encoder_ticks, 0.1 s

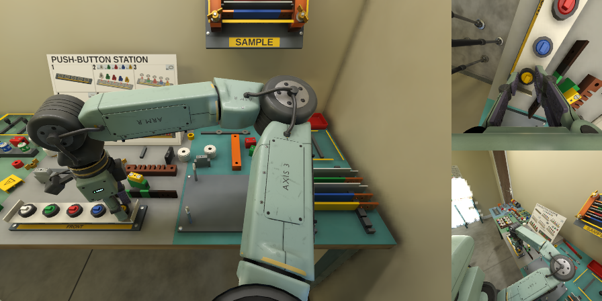R joints -3 108 -78 121 -68 90 -11, 372 363 55, -1 0 -100, 68 74 -1, 30. Torso joints 570. Base. Camera 232 31 484, 67 27 -69, 38 -93 0
2008,3276,1158,3430,1271,3074,1927,30,570,0,0,2048

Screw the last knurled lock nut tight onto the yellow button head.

2011,3277,1160,3431,1272,3074,1949,21,570,0,0,2048
